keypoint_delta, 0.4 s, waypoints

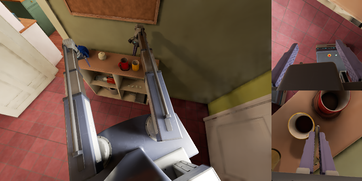R -17 676 785, -19 97 -12, -56 -1 83, 8. L -478 682 623, 0 100 0, 92 0 39, 80. Camera 1752, 0 88 48, 100 0 0

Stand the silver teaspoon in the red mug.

R444475499410450453420451441 L500500500
